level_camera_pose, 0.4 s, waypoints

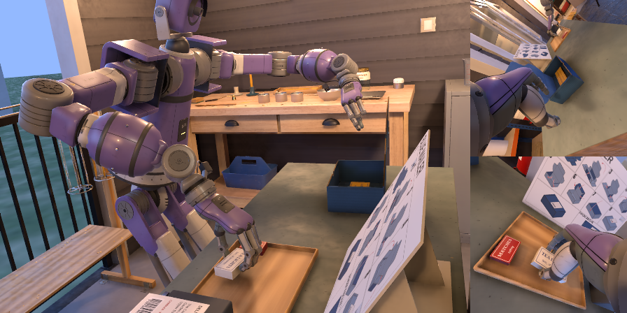R -40 429 742, 0 100 0, 86 0 -51, 37, tips 16 19 124, 21 72 126, 4 71 125, -13 71 121. L 353 317 1270, 29 92 -27, 38 15 91, 37, tips 15 -11 124, 15 -83 126, 7 -43 74, -10 -41 66. Base. Camera 468, -3 28 96, 99 11 0
R490607436500600500586500449037t500500500i500500500m500500500r500500500 L588579568529592473538515591037t500500500i500500500m500500500r500500500 B500500500

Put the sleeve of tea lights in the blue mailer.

R495591442500600500588500452022t501513498i500493499m500495499r500499500
